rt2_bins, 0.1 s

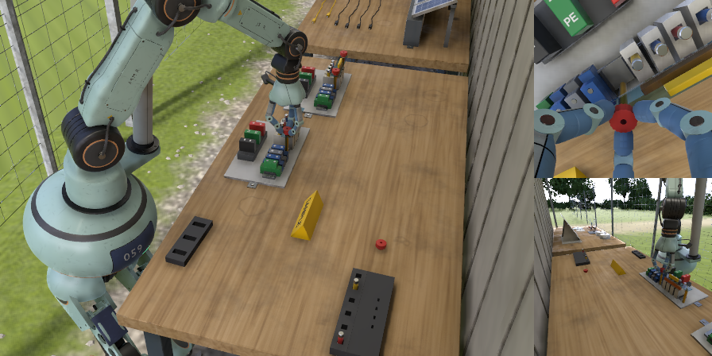R 208 444 97, 1 1 -100, 71 71 1, 19, tips 0 -17 146, 15 10 146, -15 9 146. Base. Camera 929 -682 935, -46 65 -60, 82 57 0

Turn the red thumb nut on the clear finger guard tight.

0 129 128 128 128 128 87 248 128 128 128 128 128 128 128 128 128 128 128 128
